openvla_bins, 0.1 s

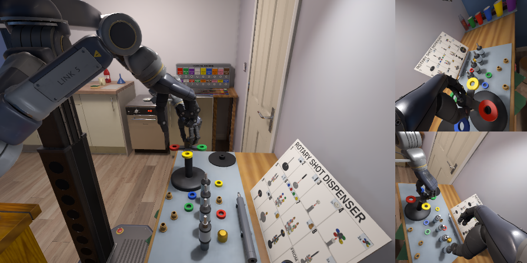R -53 -18 508, 0 91 42, 83 -23 50, 50, tips 15 14 124, 24 79 125, 7 80 125, -10 40 66, -21 39 59. L -38 39 791, 0 91 41, -68 -30 67, 23, tips 16 -26 124, 24 -65 125, 6 -64 125, -10 -42 56, -22 -42 51. Base. Camera 565, 0 -91 -42

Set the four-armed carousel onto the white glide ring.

133 134 138 128 128 128 111 128 124 129 129 129 128 128 129 129 127 128 130 128 128 128 128 122 125 128 128 128 63 129 129 128 128 126 128 128 126 128 128 128 128 128 128 128 128 128 128
